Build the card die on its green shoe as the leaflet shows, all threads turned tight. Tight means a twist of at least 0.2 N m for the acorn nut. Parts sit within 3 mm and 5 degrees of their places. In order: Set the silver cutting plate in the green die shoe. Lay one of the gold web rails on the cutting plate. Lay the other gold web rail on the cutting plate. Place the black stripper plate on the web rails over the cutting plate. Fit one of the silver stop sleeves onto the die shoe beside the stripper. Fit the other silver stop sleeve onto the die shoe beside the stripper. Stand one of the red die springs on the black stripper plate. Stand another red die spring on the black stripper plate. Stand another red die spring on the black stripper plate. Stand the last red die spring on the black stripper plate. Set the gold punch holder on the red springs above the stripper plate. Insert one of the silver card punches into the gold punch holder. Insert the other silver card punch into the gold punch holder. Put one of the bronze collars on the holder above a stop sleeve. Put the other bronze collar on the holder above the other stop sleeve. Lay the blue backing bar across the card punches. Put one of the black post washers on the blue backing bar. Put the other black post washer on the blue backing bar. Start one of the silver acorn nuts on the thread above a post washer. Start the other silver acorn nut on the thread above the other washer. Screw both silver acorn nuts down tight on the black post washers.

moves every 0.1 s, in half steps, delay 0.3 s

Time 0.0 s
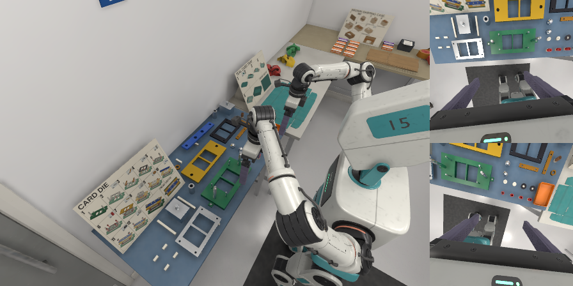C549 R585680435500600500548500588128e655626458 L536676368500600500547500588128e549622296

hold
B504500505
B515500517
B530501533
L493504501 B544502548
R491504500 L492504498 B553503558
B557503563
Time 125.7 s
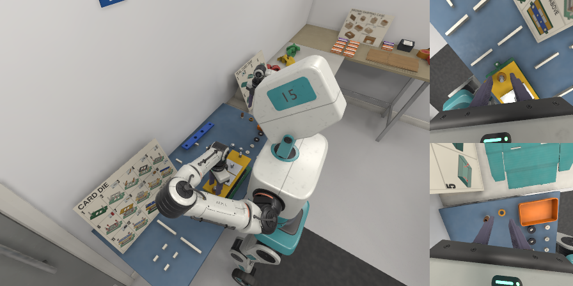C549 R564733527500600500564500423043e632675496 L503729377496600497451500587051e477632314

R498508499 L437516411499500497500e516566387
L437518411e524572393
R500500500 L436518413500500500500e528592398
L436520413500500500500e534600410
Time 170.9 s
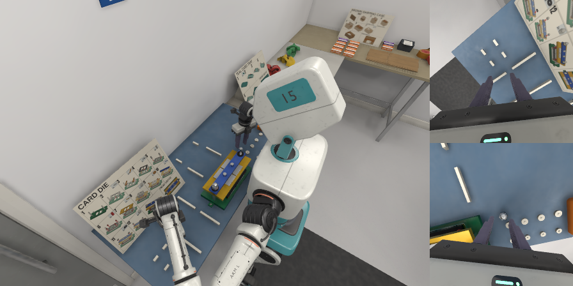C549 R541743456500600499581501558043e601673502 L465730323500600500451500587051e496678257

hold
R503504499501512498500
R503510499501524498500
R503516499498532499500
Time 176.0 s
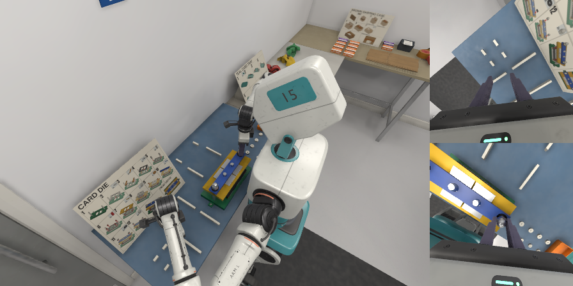C549 R537725428502600501520499598027e570662494 L465730323500600500451500587051e496677257

R496502498500612500500e508478497
R496502500500612500500
R496502500500614500500
R496502500500614500500e507476495
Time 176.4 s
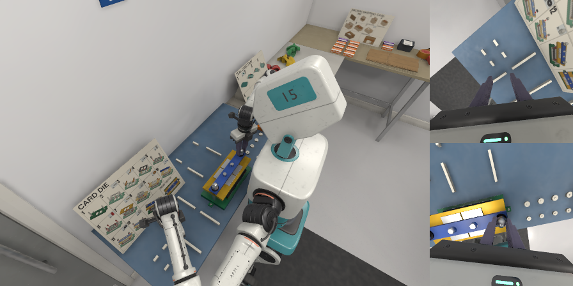C549 R537725428501600500587499549026e572658494 L465730323500600500451500587051e496677257

R496502500500614500500
R496502500500614500500
R496502500500614500500
R496502500500612500500e507474490
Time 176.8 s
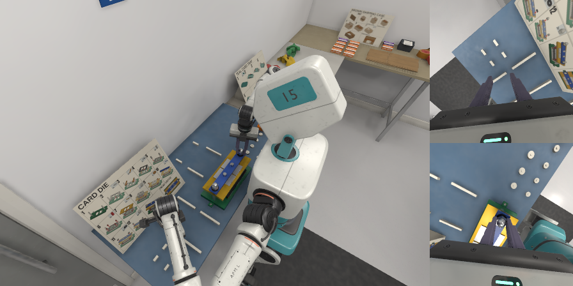C549 R537725428500600499594499467026e574653494 L465729323500600500451500587051e496677257

R496502500500612500500
R496502500500614500500
R496502500500614500500e505472489
R496502500500614500500
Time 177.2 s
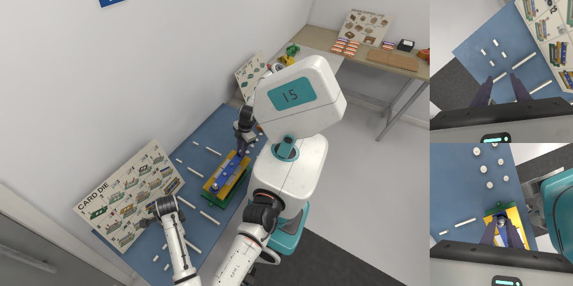C549 R537725428500600499537499407026e576648492 L465730323500600500451500587051e496677257

R496502500500614500500
R497502501500612500500e505470485
R497502501500612500500
R497502501500614500500
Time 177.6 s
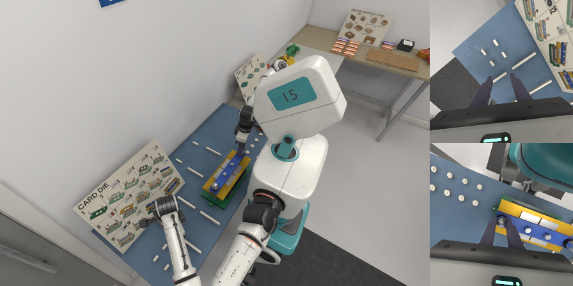C549 R537725428499600500454499411026e577643490 L465730323500600500451500587051e496677257

R497502501500610500500e505470480
R497500501500590500500
R497500501500564500500
R497500501500534500500
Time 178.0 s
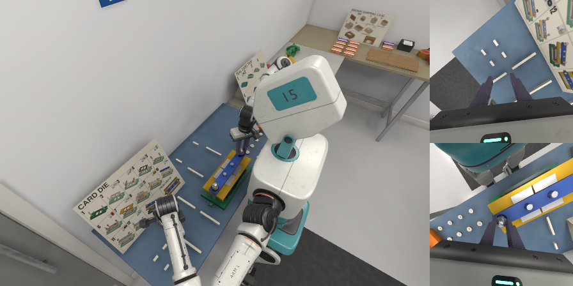C549 R537725428499600500403499476026e579637487 L465730323500600500451500587051e496677257

R497500501500512500500
hold
hold
R497502501500500500512 L500500500500500500494
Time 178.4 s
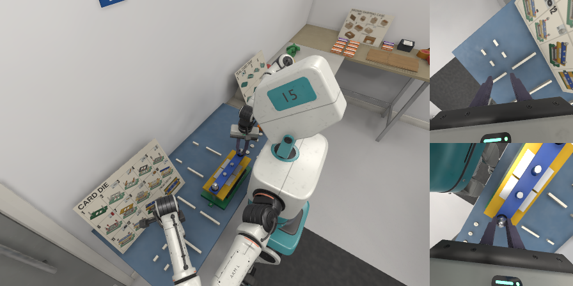C549 R537725428499600501401499515026e580633485 L465730323500600500451500587051e496677257

hold
hold
hold
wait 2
R500498500500486500500 L505494507
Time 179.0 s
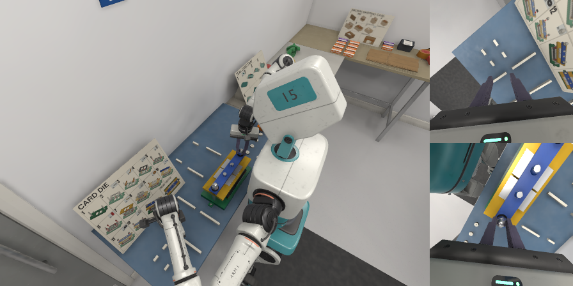C549 R537725428499600501401499516034e580633484 L465730323500600500451500587044e496677257

R500498500500464500500 L515486523
R500500500500436500500 L528474543
R500502500500406500500e494522513 L543462562
R500500500500390500500 L554458576501502498500
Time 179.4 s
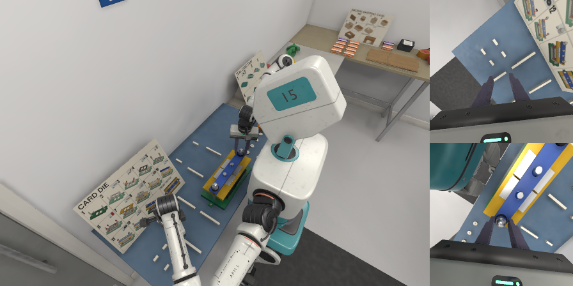C549 R536725428499600501400499508038e579633485 L466729324500600500451500587045e496676257

R500500500500386500500 L558460585
R500500500500386500500 L561466588501502498500e460414567
R500500500500384500500 L565472590e465412579
R500502500500384500500 L567480591e470418588
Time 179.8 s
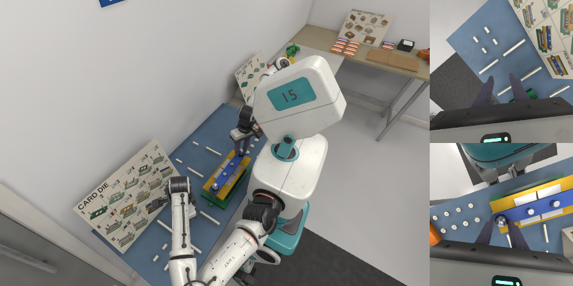C549 R536725428499600500419500441038e578638487 L476721339500600499451500587045e489665264

R500502500500386500500 L566488593503502499500e475426599
R500500500500386500500 L562494591
R500500500500384500500e494522508 L559500587
R500500500500384500500 L549504573
